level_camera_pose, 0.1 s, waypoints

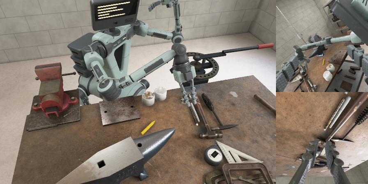R 239 646 616, 29 88 -36, 93 -17 33, 19. L 116 407 1096, -47 7 -88, -82 34 46, 116. Camera 782, 0 69 72, 100 0 0
R560662404529588464593483533019 L529602524453507412418534546116

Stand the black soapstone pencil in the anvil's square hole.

R570674397515590459599488510019
